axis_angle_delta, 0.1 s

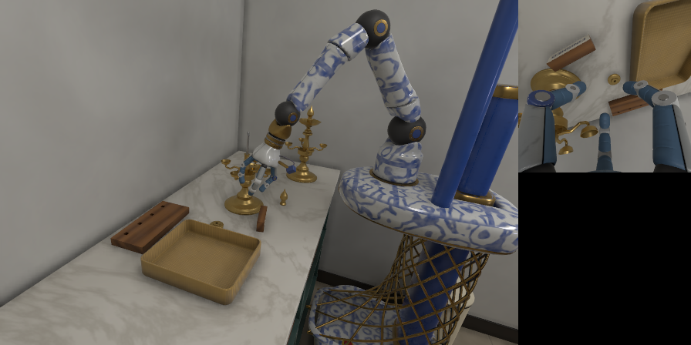R 486 256 157, 31 15 -94, 61 72 32, 62, tips 0 -39 147, 34 20 147, -34 20 147. Base. Camera 203 1038 555, 30 -87 -39, -93 -35 7

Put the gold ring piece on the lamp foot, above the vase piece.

position: 2.1 3.5 -3.4; rotation: -0.35 0.13 0.93 15.1; gripper: 6.2; thumb: 0.0 0.0 0.0; index: 0.0 0.0 0.0; middle: 0.0 0.0 0.0
base: 0.0 0.0 0.0
